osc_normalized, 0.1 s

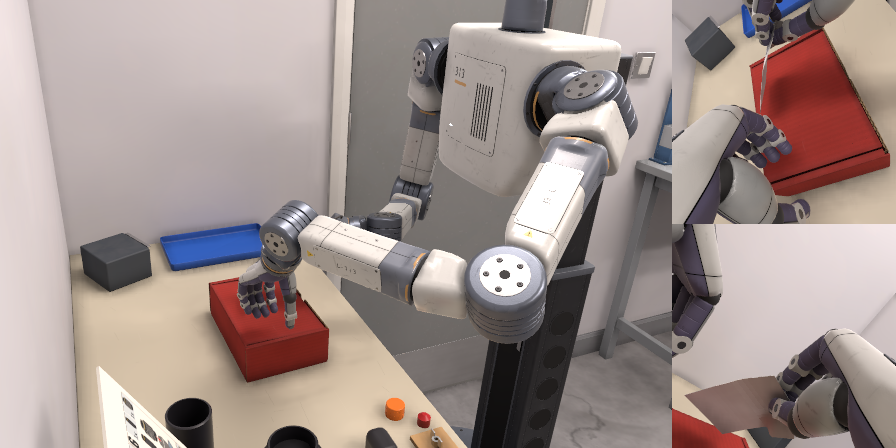R 477 -98 182, 72 -33 -61, 62 -9 78, 0, tips 15 41 124, 21 52 125, 4 51 126, -12 46 120, -27 49 110. L 503 46 134, -11 7 -99, -26 96 10, 47, tips 15 -16 124, 21 -78 125, 4 -78 125, -12 -79 122, -27 -81 109. Base. Camera 754 904 710, -34 -84 -41, -93 36 4

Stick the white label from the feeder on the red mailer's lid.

[-0.017, 0.028, -0.068, -0.043, -0.044, 0.026, 1.00, 0.000, 0.000, 0.000, 0.000, 0.000, 0.000, 0.000, 0.000, 0.000, 0.000, 0.000, 0.000, 0.000, 0.000, 0.000, 0.000, 0.000, 0.000, 0.000, 0.000, 0.000, 0.02, 0.000, 0.000, 0.000, 0.000, 0.000, 0.000, 0.000, 0.000, 0.000, 0.000, 0.000, 0.000, 0.000, 0.000, 0.000, 0.000, 0.000, 0.000]
